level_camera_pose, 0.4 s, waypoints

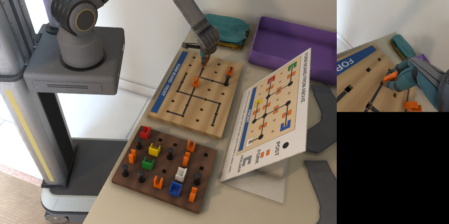R 188 754 929, 0 100 0, 33 0 94, 9, tips 12 28 105, 19 49 106, 4 51 105. Base. Camera 1573, 4 76 65, 100 -6 0
R547689482500600500533500594009t500500500i500500500m500500500 B500500500

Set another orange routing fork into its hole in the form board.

R547689482501600500533500594000t502514496i499489496m500497499
